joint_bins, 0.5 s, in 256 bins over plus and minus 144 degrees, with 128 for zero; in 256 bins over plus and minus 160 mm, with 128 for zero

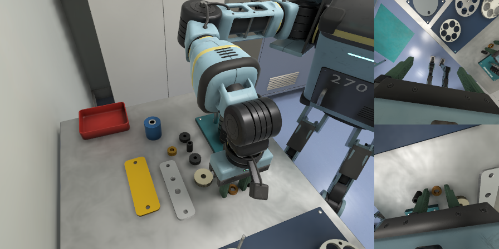R joints 128 30 -100 90 -83 84 -1, 555 -147 12, 0 0 -100, 87 -50 0, 38. L joints 151 30 -95 95 -63 98 -114, 483 130 216, 0 0 -100, 0 -100 0, 110. Torso joints 364. Base. Camera 837 -53 491, -55 -44 -71, -63 77 1

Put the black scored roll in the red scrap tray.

130 128 129 128 129 130 128 87 128 128 128 128 128 128 128 255 128 128 128 128
